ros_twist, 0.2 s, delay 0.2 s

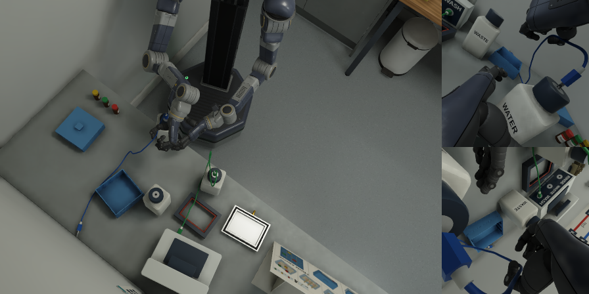R 647 -105 205, 56 -76 -33, 58 65 -49, 8, tips 18 30 106, 18 64 108, 6 44 74, -10 40 66, -21 39 59. L 517 -63 91, 2 -98 -21, -100 -2 0, 96, tips 15 36 107, 21 -129 107, 4 -131 108, -13 -131 104, -30 -123 86. Base. Camera 1124 158 1652, -35 0 -94, -27 96 10

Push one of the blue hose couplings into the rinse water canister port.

right_twist: {linear: {x: 0.000, y: 0.000, z: 0.000}, angular: {x: 0.00, y: 0.00, z: 0.00}}
right_gripper: {position: 0.007}
right_thumb: {thumb_x: 0.000, thumb_y: 0.000, thumb_z: 0.000}
right_index: {index_x: 0.000, index_y: 0.000, index_z: 0.000}
right_middle: {middle_x: 0.000, middle_y: 0.000, middle_z: 0.000}
right_ring: {ring_x: 0.000, ring_y: 0.000, ring_z: 0.000}
right_little: {little_x: 0.000, little_y: 0.000, little_z: 0.000}
left_twist: {linear: {x: -0.002, y: -0.034, z: -0.009}, angular: {x: 0.00, y: 0.00, z: 0.00}}
left_gripper: {position: 0.096}
left_thumb: {thumb_x: 0.000, thumb_y: 0.000, thumb_z: 0.000}
left_index: {index_x: 0.000, index_y: 0.000, index_z: 0.000}
left_middle: {middle_x: 0.000, middle_y: 0.000, middle_z: 0.000}
left_ring: {ring_x: 0.000, ring_y: 0.000, ring_z: 0.000}
left_little: {little_x: 0.000, little_y: 0.000, little_z: 0.000}
cmd_vel: {linear: {x: 0.000, y: 0.000}, angular: {z: 0.00}}
